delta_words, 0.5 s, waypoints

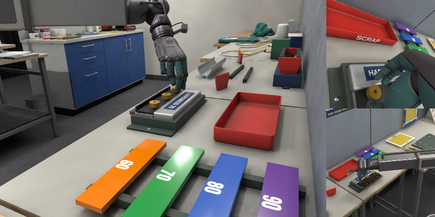R 33 195 731, 1 100 0, 34 0 -94, 36, tips 15 22 122, 24 73 123, 6 73 123, -8 32 78, -18 32 70. Base. Camera 262, -1 35 94, 100 4 0

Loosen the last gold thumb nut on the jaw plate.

R down 8 cw 7 close 14t500505500i500491500m500491500r500499499l500500500 B500500500
